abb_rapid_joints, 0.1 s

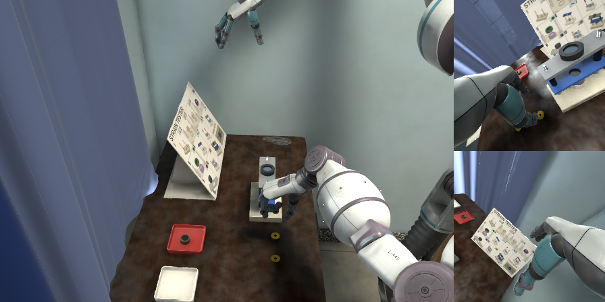R joints -4 146 -36 109 33 17 101, 529 -626 469, 0 0 -100, 100 0 0, 119, tips 21 -14 152, 30 130 154, 6 130 155. L joints 62 24 -90 113 16 -80 78, 515 -121 105, 1 -1 -100, -97 25 -2, 27, tips 21 -25 153, 22 -91 155, 8 -54 93. Torso joints 560. Base. Camera 786 710 976, -12 -80 -59, -99 16 -2
T_ROB_R: MoveAbsJ [-3.7,146.0,-36.1,108.6,33.0,16.8,100.7], vmax, fine, tool0;
T_ROB_R: g_MoveTo 119.0;
T_ROB_R: Set_thumb [21.3,-13.6,151.9];
T_ROB_R: Set_index [29.9,129.6,153.6];
T_ROB_R: Set_middle [5.7,130.3,154.5];
T_ROB_L: MoveAbsJ [61.5,23.9,-89.6,113.2,15.8,-80.3,78.1], vmax, fine, tool0;
T_ROB_L: g_MoveTo 26.8;
T_ROB_L: Set_thumb [21.3,-25.1,153.2];
T_ROB_L: Set_index [21.9,-90.6,154.8];
T_ROB_L: Set_middle [8.1,-53.9,93.0];
Set_torso [559.7];
Set_base [0.0,0.0,0.0];

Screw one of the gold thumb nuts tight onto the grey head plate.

T_ROB_R: MoveAbsJ [-3.6,146.0,-36.1,108.6,33.0,16.8,100.7], vmax, fine, tool0;
T_ROB_L: MoveAbsJ [59.8,24.9,-91.0,111.2,13.3,-76.9,78.8], vmax, fine, tool0;
T_ROB_L: g_MoveTo 24.8;
T_ROB_L: Set_thumb [21.3,-27.1,153.2];
T_ROB_L: Set_index [21.8,-88.7,154.9];
T_ROB_L: Set_middle [8.1,-54.1,93.1];
Set_base [0.0,0.2,0.0];
